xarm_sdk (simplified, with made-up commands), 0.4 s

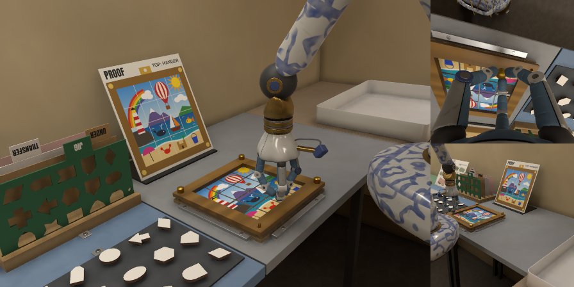R 333 271 898, 0 -1 -100, 19 98 -1, 13, tips 0 -17 145, 12 7 144, -11 7 144. Base. Camera -144 845 1321, 71 -60 -37, -66 -75 -6
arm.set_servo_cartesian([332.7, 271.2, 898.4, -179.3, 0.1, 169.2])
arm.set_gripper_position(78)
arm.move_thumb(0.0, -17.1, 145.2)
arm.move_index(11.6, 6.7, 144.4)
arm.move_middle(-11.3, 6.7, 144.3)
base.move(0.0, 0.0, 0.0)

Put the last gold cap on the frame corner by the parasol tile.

arm.set_servo_cartesian([324.5, 340.4, 898.0, -179.9, 0.0, 169.3])
arm.set_gripper_position(0)
arm.move_thumb(0.0, -10.8, 142.5)
arm.move_index(4.1, 2.1, 140.4)
arm.move_middle(-3.8, 2.2, 140.4)
